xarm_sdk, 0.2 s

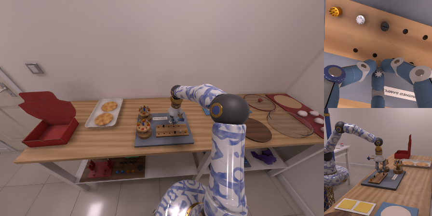R 549 158 98, 2 0 -100, 2 100 0, 7, tips 0 -11 146, 11 7 146, -10 6 146. Base. Camera 23 164 686, 74 11 -66, 15 -99 0
arm.set_servo_cartesian([549.2, 157.7, 98.3, 179.7, 1.1, 178.9])
arm.set_gripper_position(44)
arm.move_thumb(0.0, -10.9, 145.9)
arm.move_index(10.6, 6.5, 146.4)
arm.move_middle(-10.1, 5.7, 146.0)
base.move(0.0, 0.0, 0.0)

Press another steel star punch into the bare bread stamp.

arm.set_servo_cartesian([527.8, 197.2, 117.4, 179.8, 0.7, 178.4])
arm.set_gripper_position(0)
arm.move_thumb(0.0, -3.9, 142.9)
arm.move_index(1.6, 0.5, 140.4)
arm.move_middle(-1.1, 0.7, 141.0)
base.move(-0.1, -0.1, 0.0)
